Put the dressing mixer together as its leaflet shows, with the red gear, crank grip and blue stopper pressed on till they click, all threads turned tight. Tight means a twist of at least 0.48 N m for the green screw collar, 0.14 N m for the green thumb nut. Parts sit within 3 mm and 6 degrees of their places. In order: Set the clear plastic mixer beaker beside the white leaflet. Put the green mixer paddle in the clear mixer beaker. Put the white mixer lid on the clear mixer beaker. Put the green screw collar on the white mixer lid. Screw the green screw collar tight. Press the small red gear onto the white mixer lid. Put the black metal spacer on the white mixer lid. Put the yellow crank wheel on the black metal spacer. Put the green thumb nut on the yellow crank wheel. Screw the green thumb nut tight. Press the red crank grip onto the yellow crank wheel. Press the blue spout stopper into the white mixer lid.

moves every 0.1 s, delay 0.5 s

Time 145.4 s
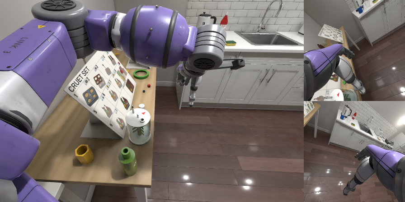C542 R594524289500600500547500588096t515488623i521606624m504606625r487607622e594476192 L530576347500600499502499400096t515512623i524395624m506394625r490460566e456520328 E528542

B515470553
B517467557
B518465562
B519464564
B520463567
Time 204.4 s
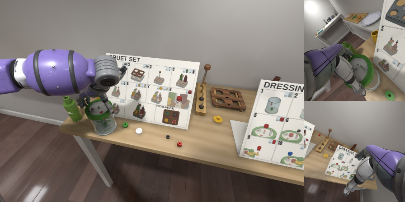C542 R594525290500600500547500588096t515488623i521606624m504606625r487607622e594476193 L444598350500600500592500460096t515515622i521392623m504391624r488390620e401538306 E528542

L499506500500541500500t501453502i499527504m500515501
L499507499499551500500
L499507499499553500500t501453502i499526505r500501500
L499508500500553500500i499527505m501515502
L499508500500553500500t500454502
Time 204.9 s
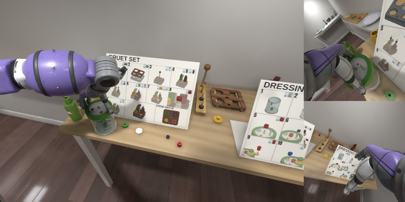C542 R594525290500600500547500588096t515488623i521606624m504606625r487607622e594476193 L444599350500600500591500458096t516512623i521392623m504393625r488397622e401538306 E528542

L499508499500554500500t501453502i500526505m501514502
L499509499499554500500
L499508499499551497500
L501507499496542493500r500506501
L500508500498543497500
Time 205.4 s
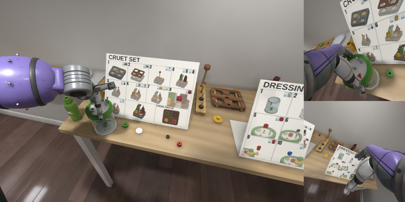C541 R594525290500600500547500588096t515488623i521606624m504606625r487607622e594476194 L444599351500600499527499404096t515511623i521393624m503394625r488397622e387533289 E528542

L499508501503542502500
L500508501504535502500
L500508500501529501500
L501508500500526500500
L500508500499526500500
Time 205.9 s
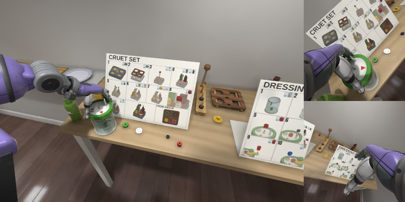C541 R594525290500600500547500588096t515488623i521606624m504606625r487607622e594476194 L444599350502600497441499419096t513510623i521393624m503394625r488397622e383526279 E528542

L501508500499526500500
L501509500499527500500
L500509499500527500500
L500501501500499500500t495453502r501504500
hold
